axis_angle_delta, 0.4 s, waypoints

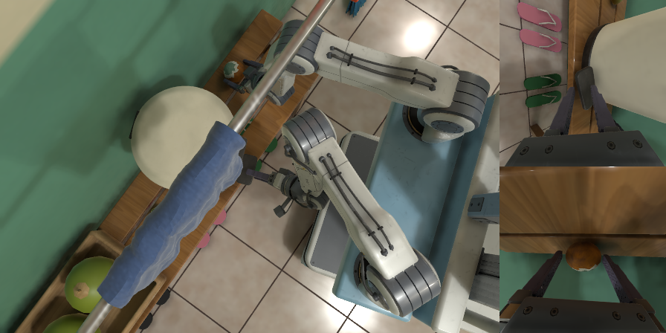R 787 -256 459, 65 -29 -71, 41 91 0, 80. L 623 42 475, 75 -4 -67, 66 -4 75, 31. Camera 596 169 1683, 4 -12 -99, -94 -33 0

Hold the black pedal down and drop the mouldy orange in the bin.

right position: 1.3 -0.5 -1.4; rotation: -0.08 -0.06 0.99 0.3
left position: 0.4 0.0 -0.4; rotation: 0.10 0.06 -0.99 0.1
